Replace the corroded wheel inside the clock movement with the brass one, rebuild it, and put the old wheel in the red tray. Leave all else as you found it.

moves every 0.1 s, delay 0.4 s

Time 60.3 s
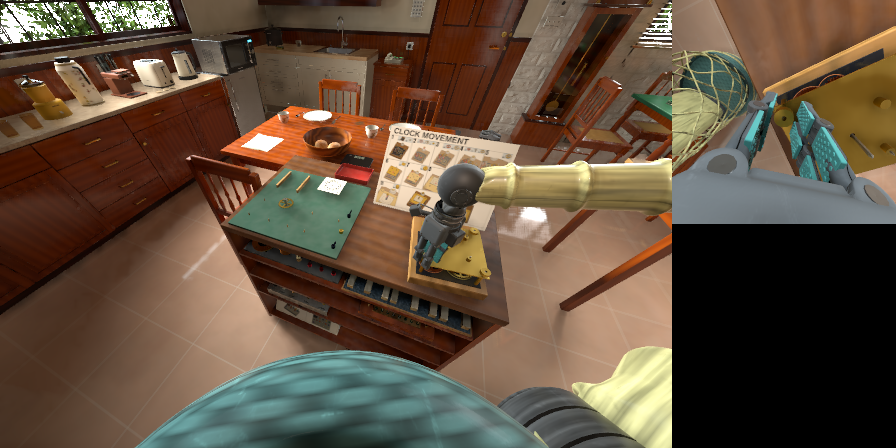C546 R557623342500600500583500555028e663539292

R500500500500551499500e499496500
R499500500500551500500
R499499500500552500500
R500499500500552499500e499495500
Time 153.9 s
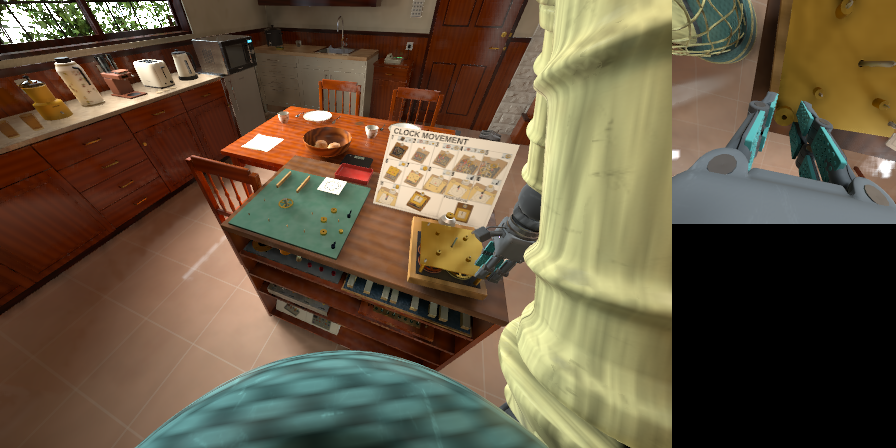C546 R593623331500600500548500588028e530465308

R500500499500544500500e499502501
R500500499500544500500e499501501
R499500500500540500484e506496497
R500500500500525500500e508494496
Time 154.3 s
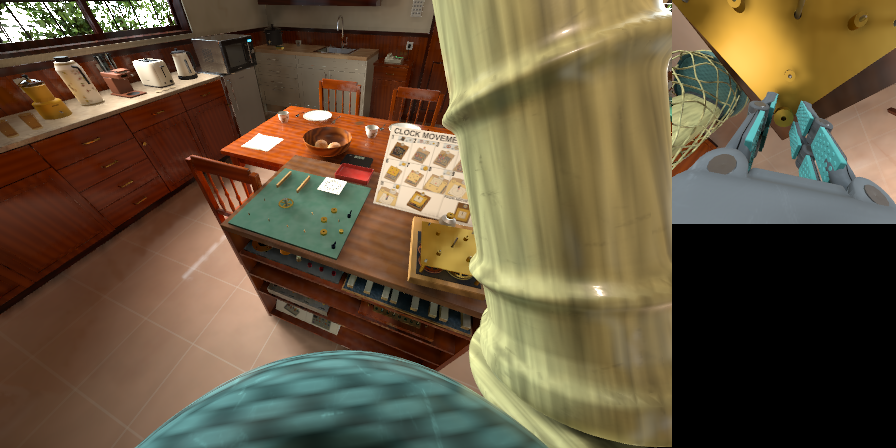C546 R593623331500600500597500526028e515475316

R501500499500509500500
hold
hold
hold
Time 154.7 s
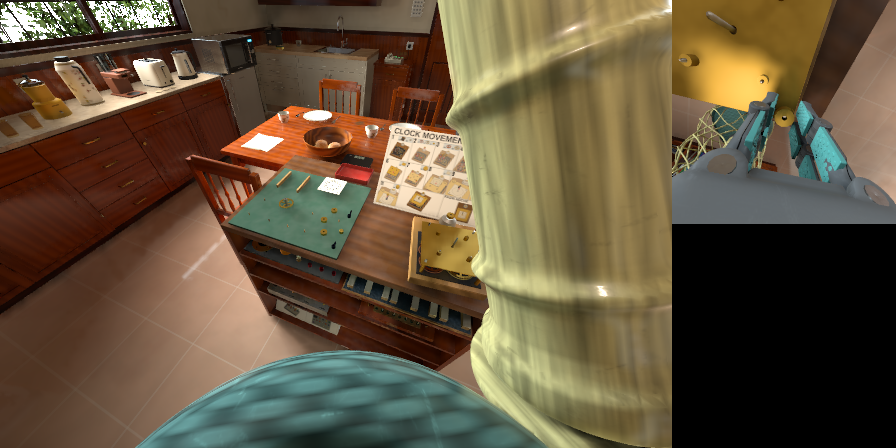C546 R593623331500600500594500466023e515475316

hold
R500500500500480500500
R499499500500460500500
R500499500500453500500
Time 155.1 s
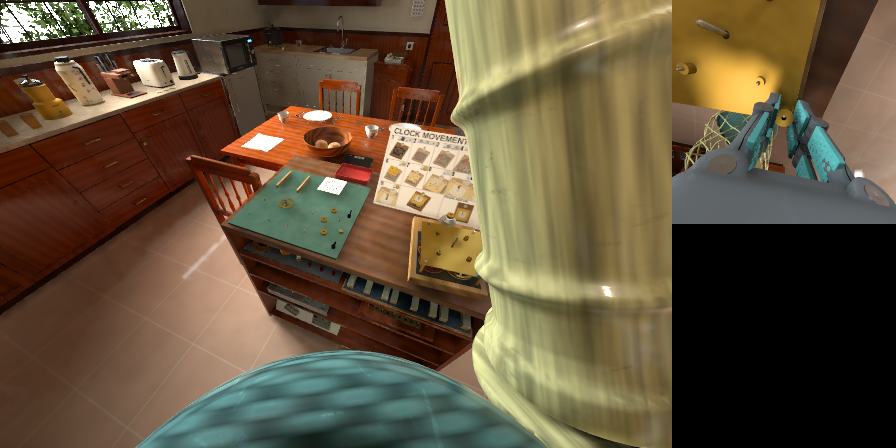C546 R593623331500600500593500463021e516474316

R500498500500453501500
R499498500500452501500
R499497500500456501500
R499497500501472501500
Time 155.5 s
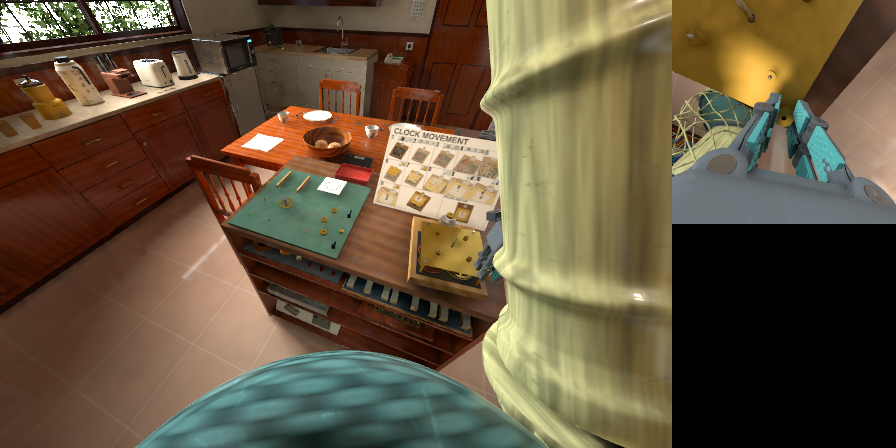C546 R593623331501600500600499500020e521470313

hold
R500499500
hold
hold
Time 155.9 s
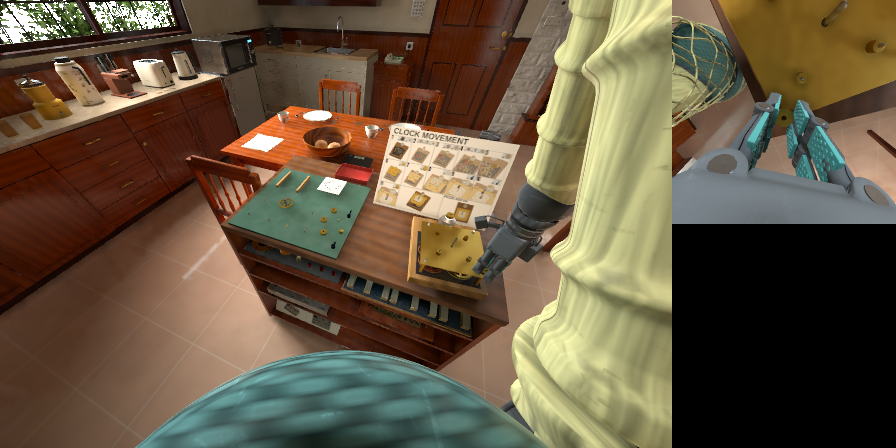C546 R592622332500600500579500561020e536462304

hold
hold
R500500499
hold
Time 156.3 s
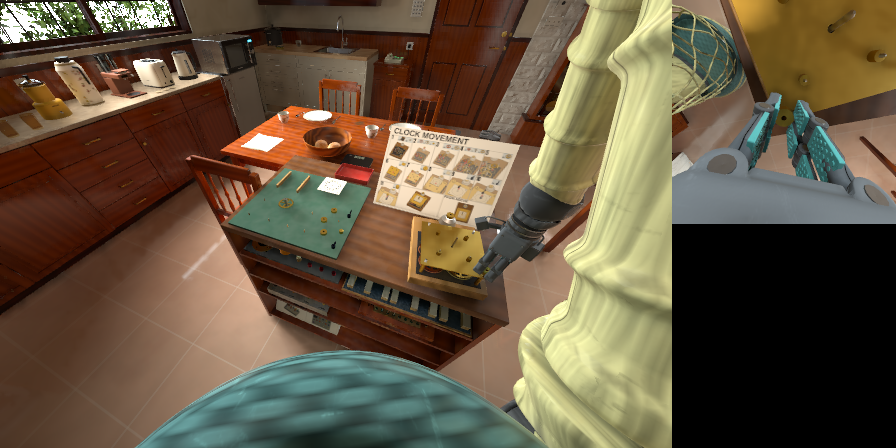C546 R593622331500600500577500564020e539461302

hold
R499488500500498500500
R497478502499495500500
R489474507500489500500
R480477515500484500500
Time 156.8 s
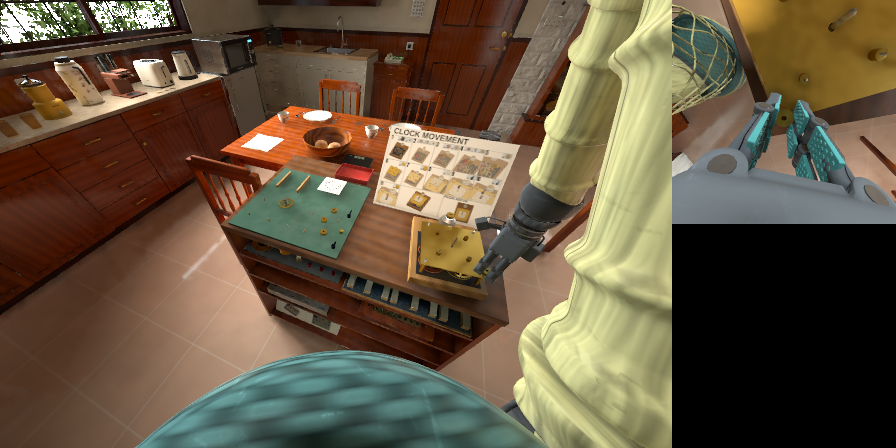C546 R593622331500600500577500564020e539461302

R471484525500480500500
R464491532500477500500
R460496535500475501500
R459499535500475501500
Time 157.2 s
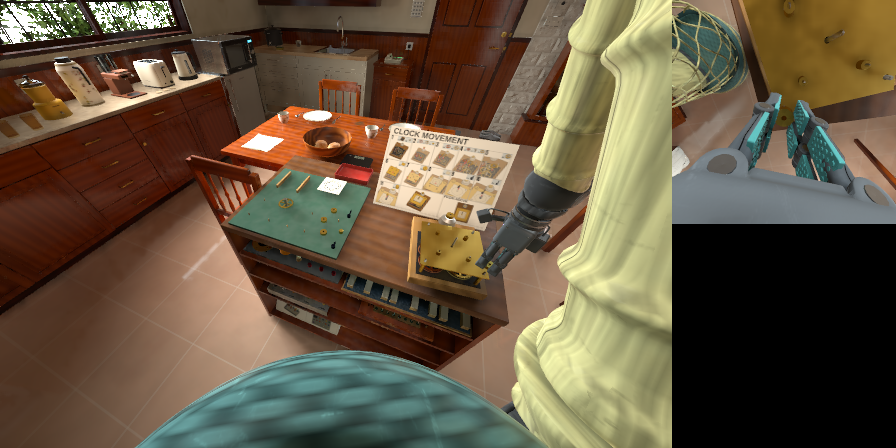C546 R591614333500600500571500570020e532459297

R459503535500476501500
R459506535500476501500
R459508535501475502500
R459510534501475502500
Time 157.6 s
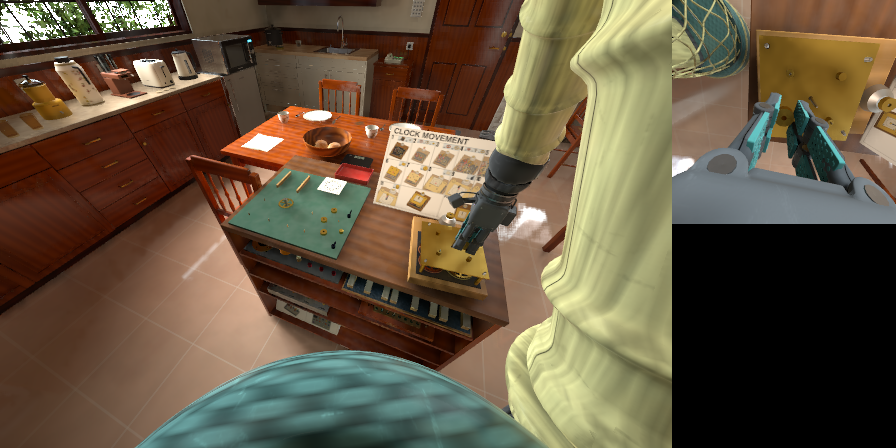C546 R576609345501600500544500590020e522459292

R460510534501476501500
R459510535501475501500
R459511535500475501500
R460511534500476501500
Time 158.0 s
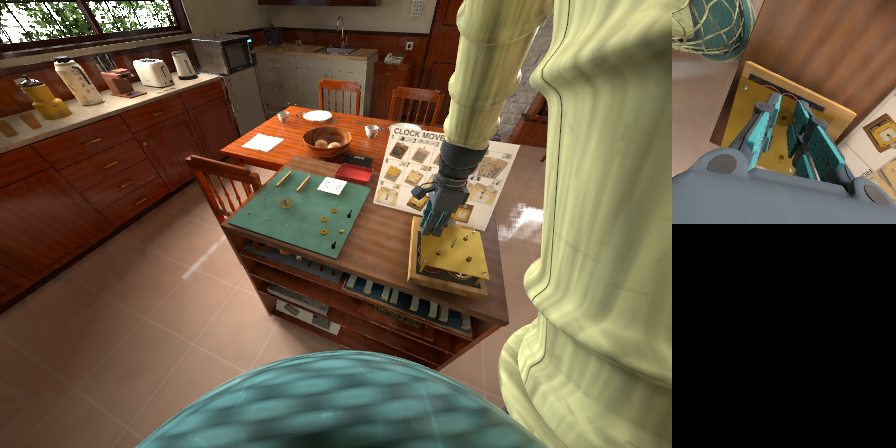C546 R558612360501600499508501600020e518461296

R460511534501476501500
R459511535501475501500
R459511535501475501500
R459511535500475501500
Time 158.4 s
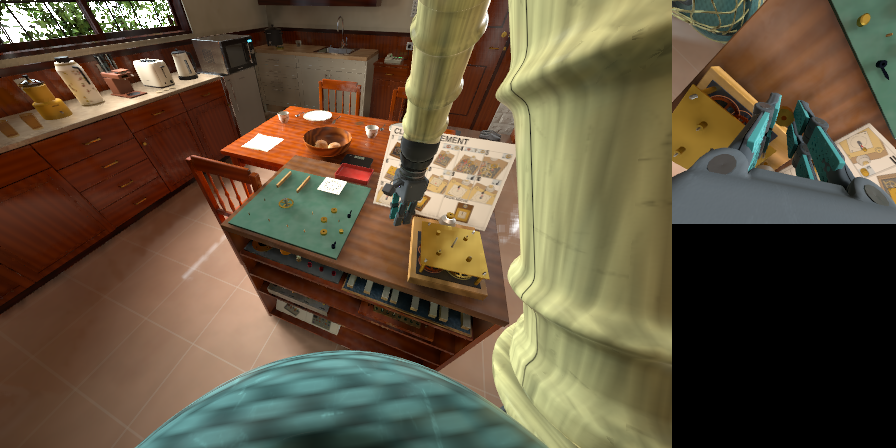C546 R540616375501600499471501596020e516466303

R460511534500476501500
R460511534501476501500
R460510535501475501500
R459510534501475501500
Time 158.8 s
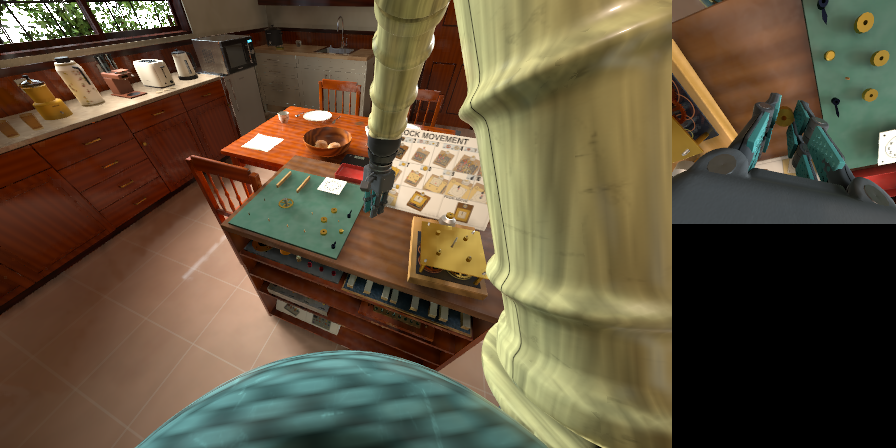C546 R522621390501600499438501579020e514472312

R460511534501476501500
R462511533501477501500
R466510529501480501500
R472510524500482501500
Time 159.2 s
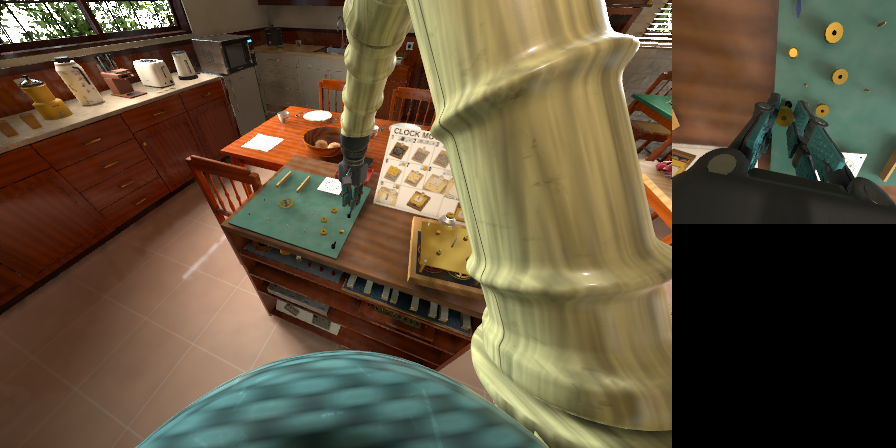C546 R504625405501600499414501550020e511481322

R479514518500485500500
R486518512501488500500
R492523506501491501500
R498523502501493501500
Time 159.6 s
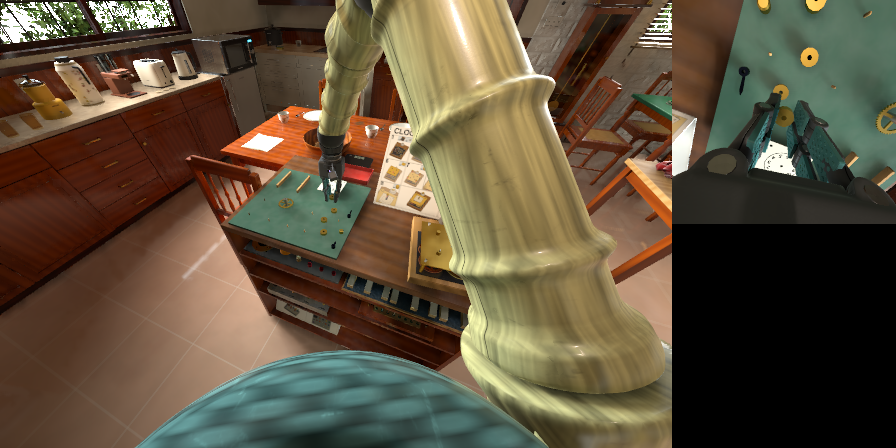C546 R488630418500600500402501519020e509491332

R501516501
R501508500
R500502499
hold
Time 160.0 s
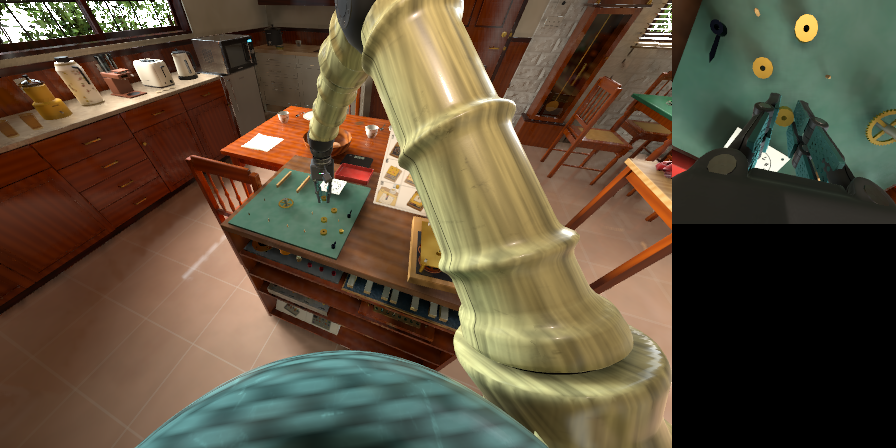C546 R481638424500600499400500499020e509500339

hold
R500500500500500500500
hold
hold
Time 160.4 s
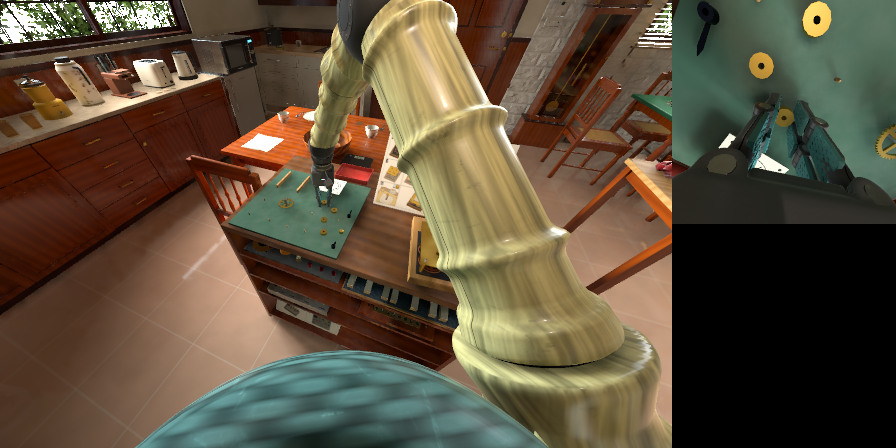C546 R481642424500600501400500496020e509502341

hold
R500500500500500500516
hold
hold
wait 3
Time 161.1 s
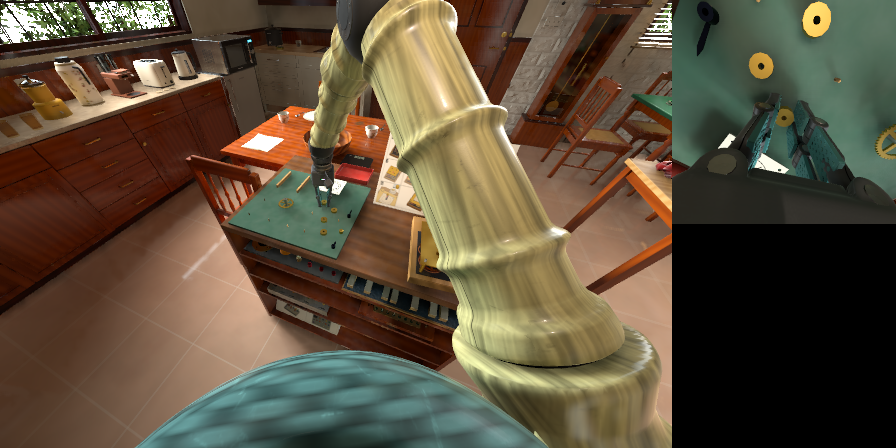C546 R481642424500600501400500496024e509502341

R500499500
R500491500
R501481499499501500500
R507475493
R516475485500502500540
R527478477500503500540
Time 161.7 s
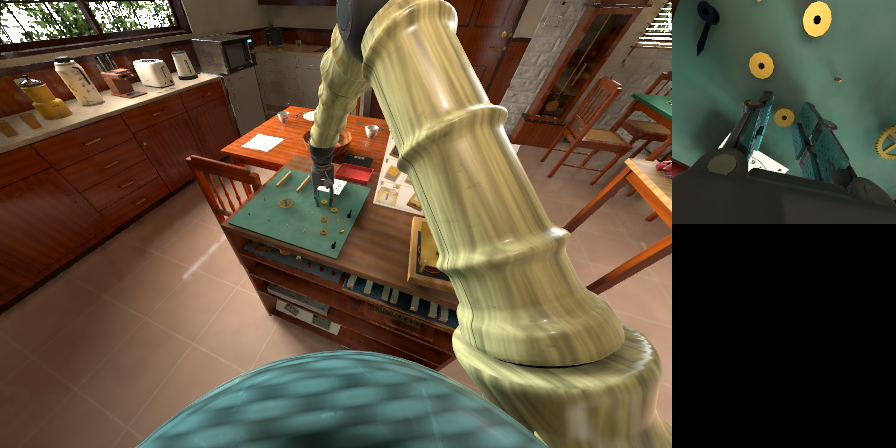C546 R481642424500600501400500496036e509502341

R535484470500503500540
R540488466499504500540
R541488465499504500527
R540488465499504499500
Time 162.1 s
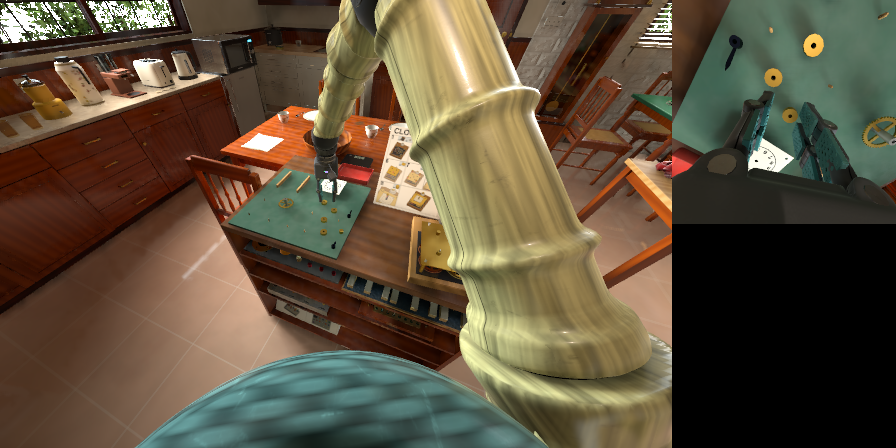C546 R486631420500600500400500499041e512495336

R540488465499503499500
R541488466500503500500
R541488466500504500500
R541488466499504499500
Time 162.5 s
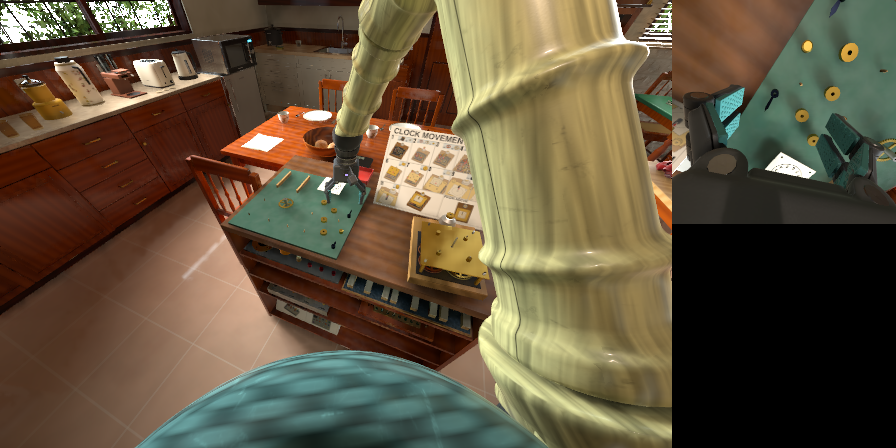C546 R503626406499600500400499504102e521482327

R540488465499503499500
R540489466499503499500
R541489466499504500500
R541488466499504500500
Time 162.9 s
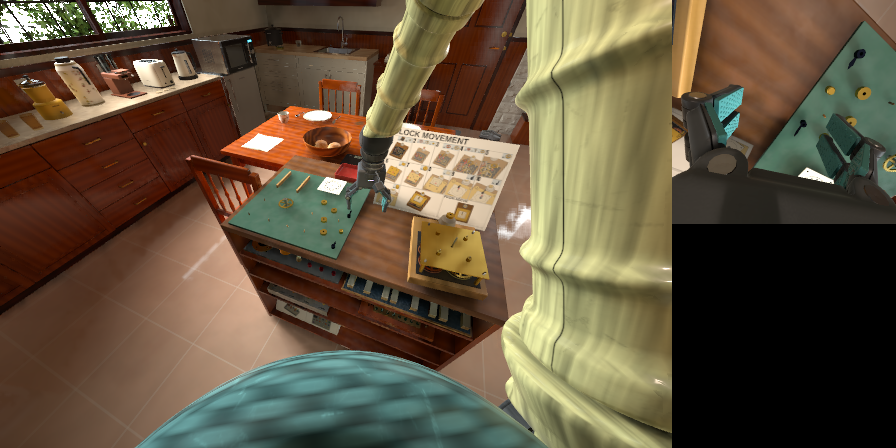C546 R521621391499600501400499510102e531471317

R540488466499504499500
R540488465499504499500
R540488466499503499500
R541488467500503499500
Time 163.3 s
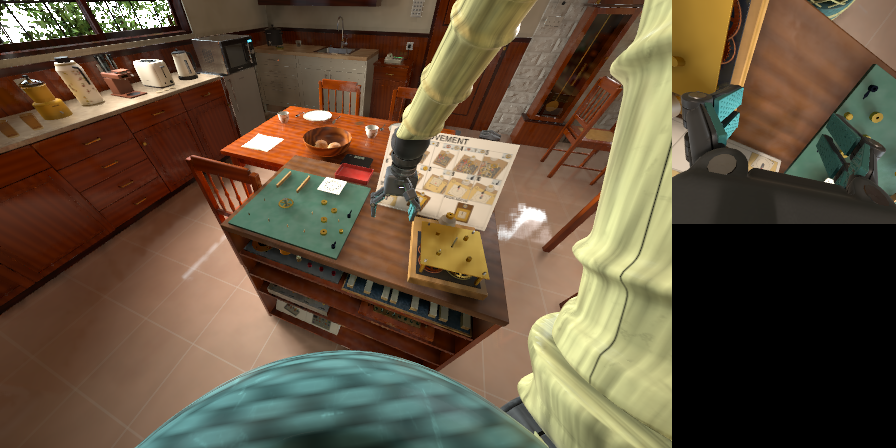C546 R539616376499600501401499515102e543463306

R541489467500504499500
R536490469499503499500
R532491473499503499500
R526497479
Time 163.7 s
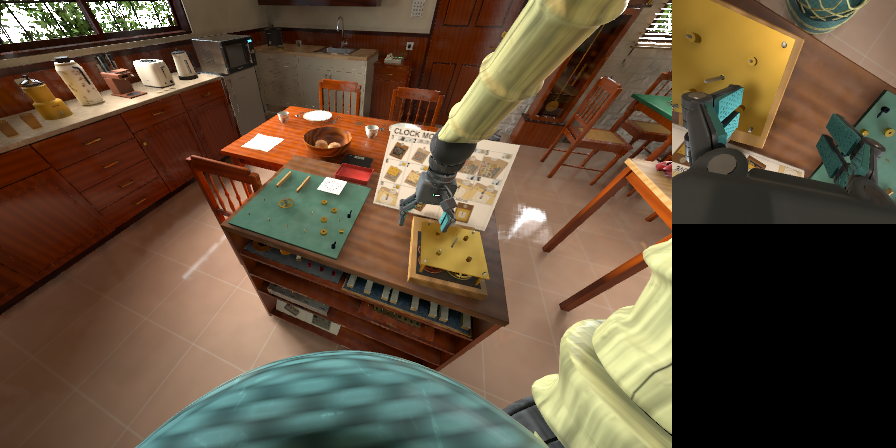C546 R557611361499600500402499520102e553456293

R519504485499502499500
R512513492
R505519497499501499500
R502515499
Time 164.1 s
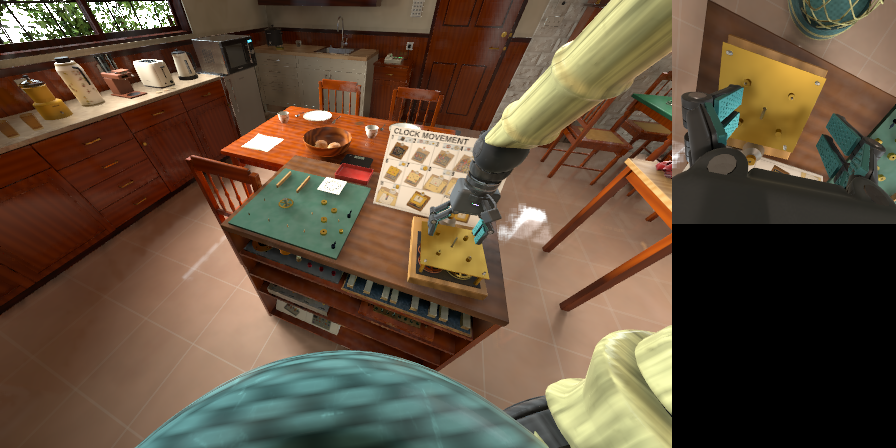C546 R572607348499600501403499525102e562452280

hold
hold
hold
hold
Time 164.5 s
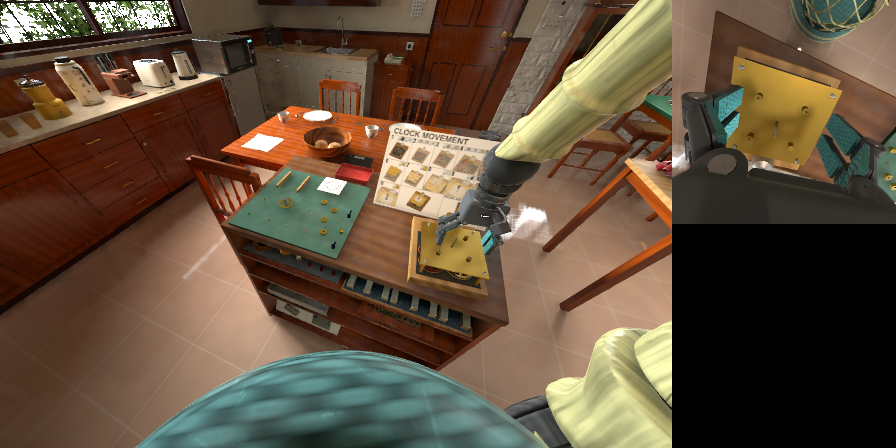C546 R577613345500600499404500527102e565453282

hold
hold
R499500501
hold
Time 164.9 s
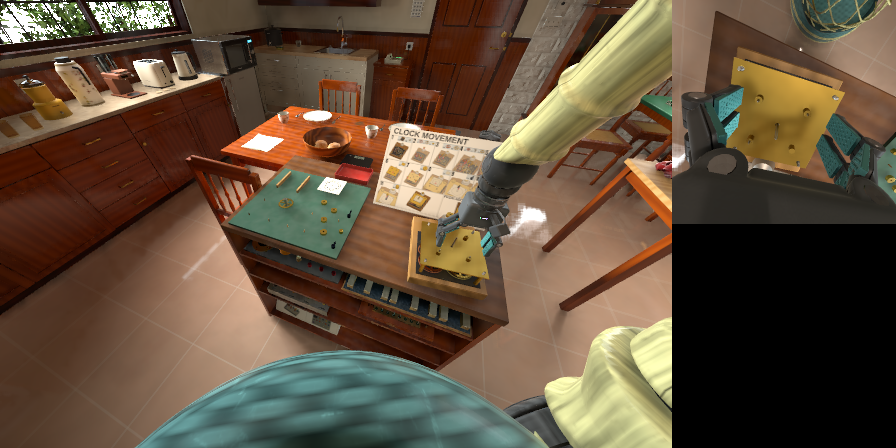C546 R577613345500600500404500527102e565453284

hold
hold
hold
R501512499
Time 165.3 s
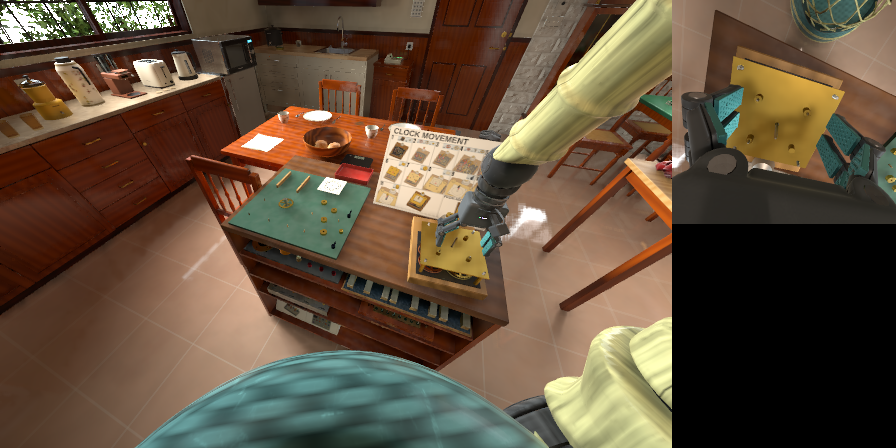C546 R577613345500600499404500527102e565453284

R501523498
R501525499
R501520499
R500514499501500500500
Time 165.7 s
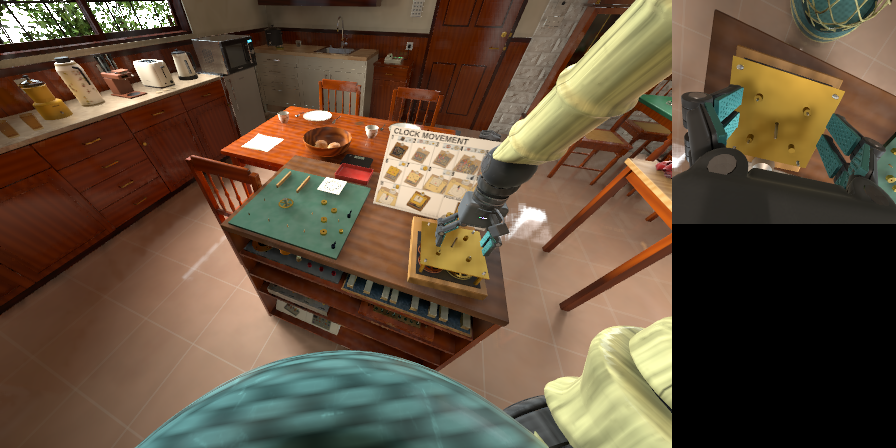C546 R577614346500600500404500527102e565453285

R499509499
R499505500
hold
hold
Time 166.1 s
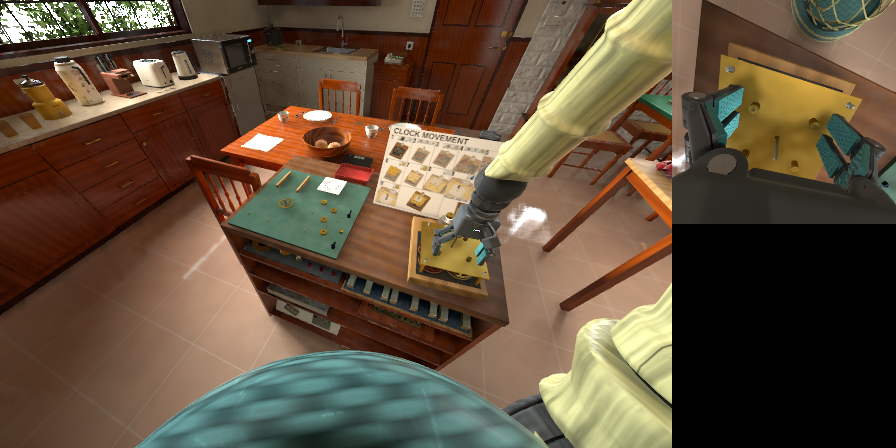C546 R577624345500600499404500527102e567457294

R500499499500500500468
hold
hold
hold
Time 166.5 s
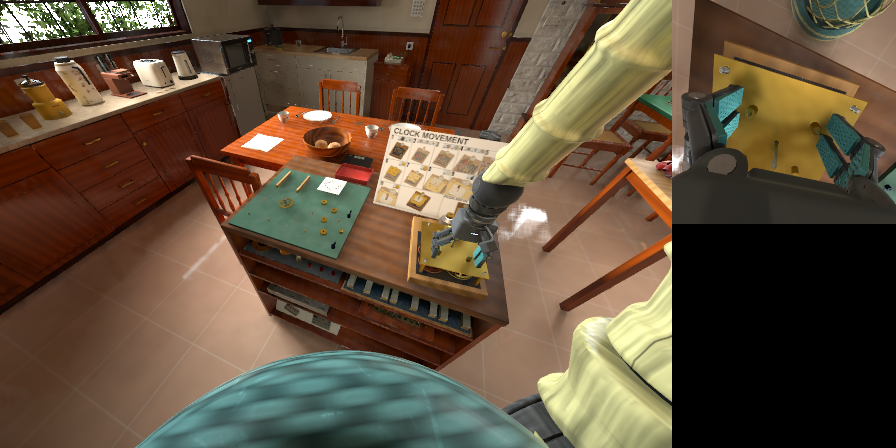C546 R577626345500600500404500527102e568459297

hold
hold
hold
hold
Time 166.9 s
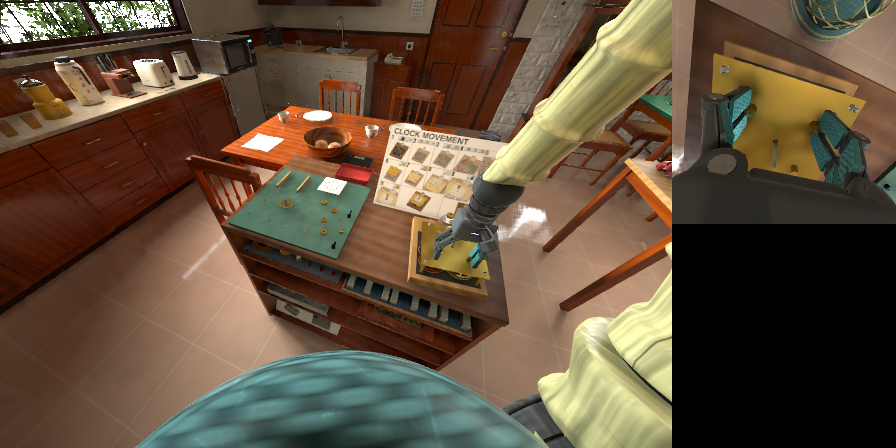C546 R577626345500600500404500527086e568459296

R500495500501500500500
R500489500502500499500
R500480500
R500475500502500499500
R500473500
R500472500
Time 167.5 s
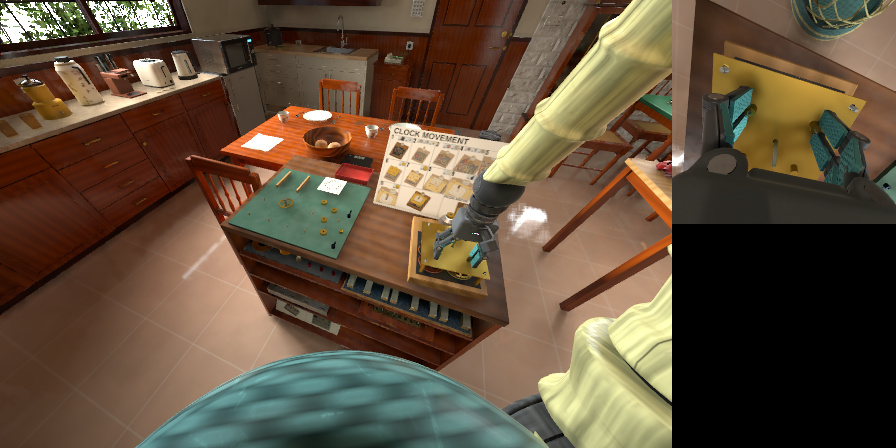C546 R577625345500600500404500527086e568458295

R498472502
R495474504
R489481508
R484489513
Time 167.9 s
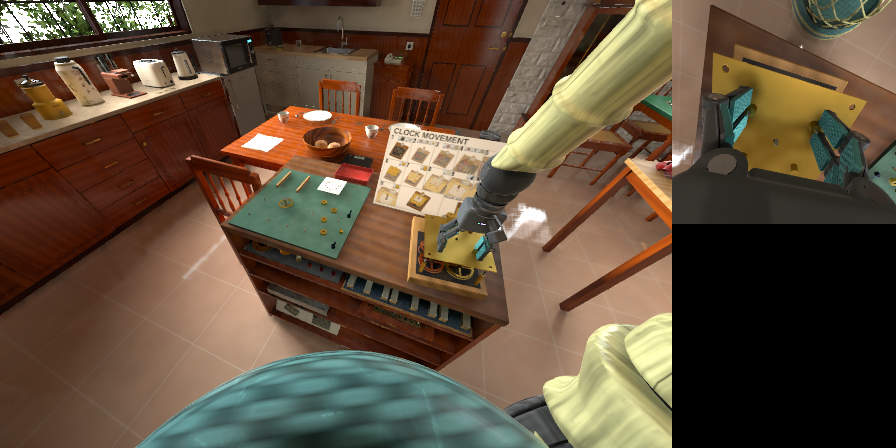C546 R577615345500600501404500527085e565454287

R478496518501501500500
R473500521
R467501526
R463501529
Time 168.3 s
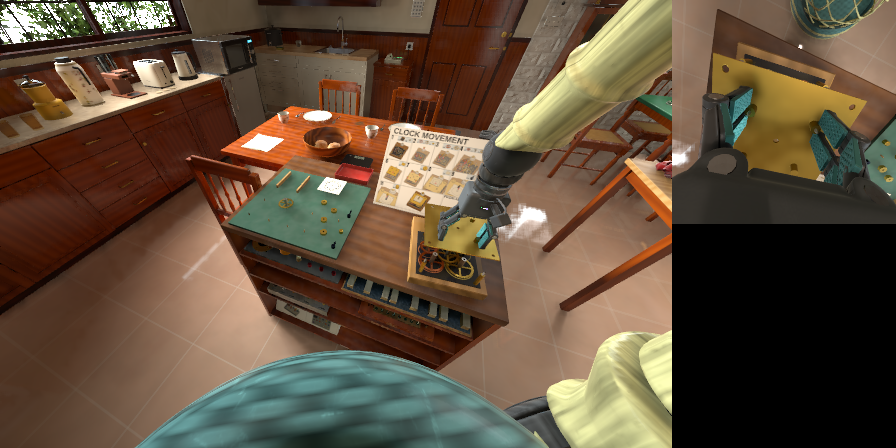C546 R574607348501600501404500527085e562451279

R460502532502501500500
R458502533
R457502533501501500500
R458503533
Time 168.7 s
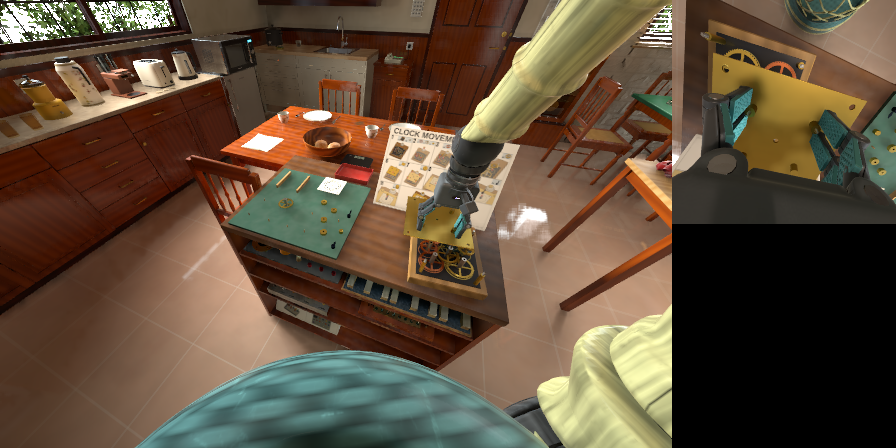C546 R561608357501600501404500528085e554453285

R458503533502501500500
R458503534
R458504534
R458504533502501500500
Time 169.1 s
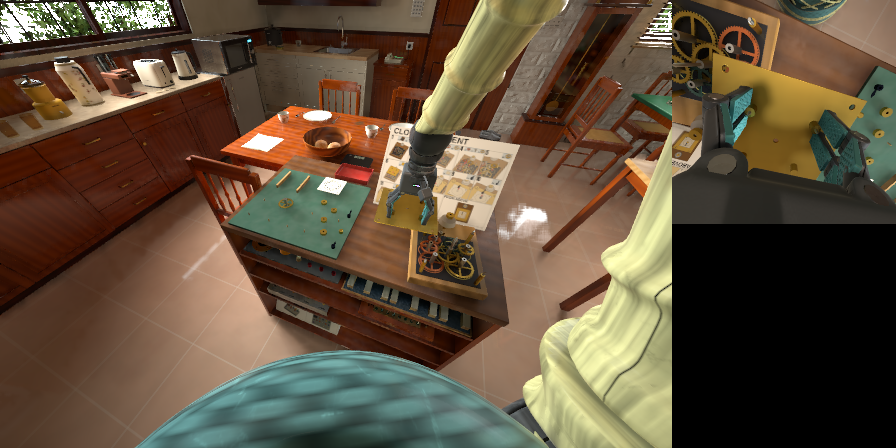C546 R543610372501600501404501529085e542457296

R458504534
R458503533
R458503533502501500500
R458504534
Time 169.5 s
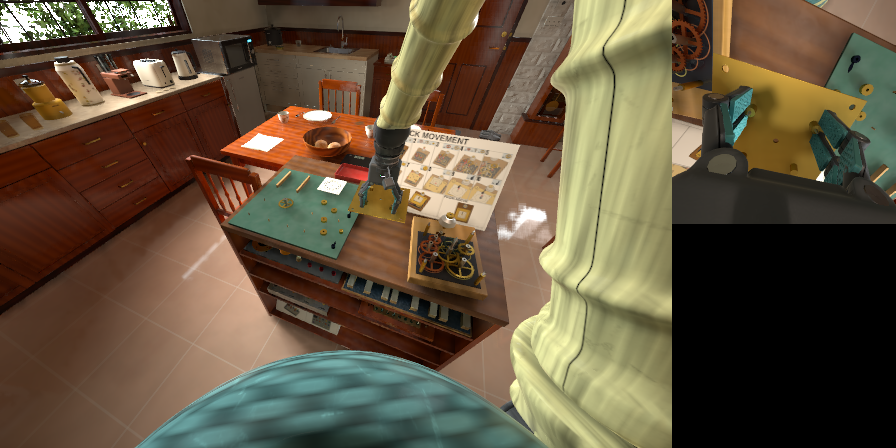C546 R525613386501600501405501531085e530464305

R459504534
R459504533e480523519
R458503533502501500500e490523522
R458503534e492524523
